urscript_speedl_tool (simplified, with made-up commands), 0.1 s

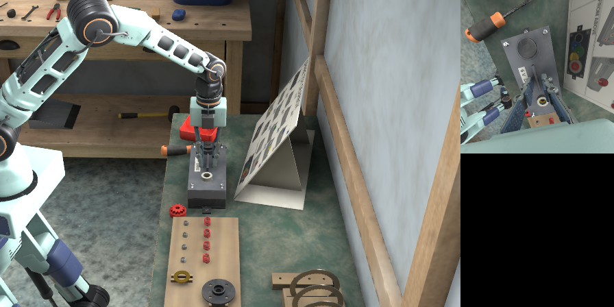R -38 964 1402, 0 100 -1, 100 0 1, 22. Base. Camera 1051, 1 56 83, 100 -3 0

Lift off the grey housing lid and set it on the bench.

speedl(in_tool([0.000, 0.000, 0.000, 0.00, 0.00, 0.00]), a=5)
rq_move(255)
set_base([0.000, 0.000, 0.00])
